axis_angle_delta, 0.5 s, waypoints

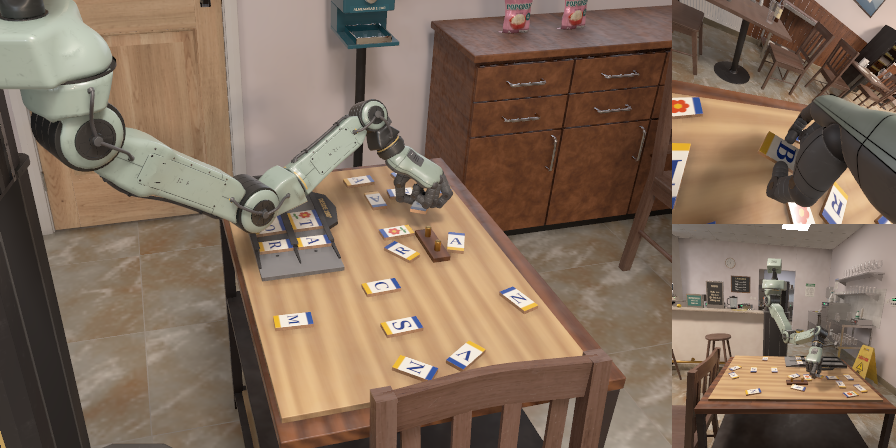R 702 414 60, 5 8 -100, 94 -35 2, 19, tips 23 30 129, 23 81 130, 8 54 76, -14 51 68. Base. Camera 470 -1107 944, 2 85 -52, 100 -1 1

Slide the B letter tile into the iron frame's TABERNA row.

position: -0.9 -0.7 0.0; rotation: -0.06 0.08 1.00 4.8; gripper: 0.3; thumb: 0.0 0.5 -0.2; index: 0.1 -0.7 -0.2; middle: 0.0 0.0 0.0; ring: 0.0 0.0 0.0
base: 0.0 0.0 0.0
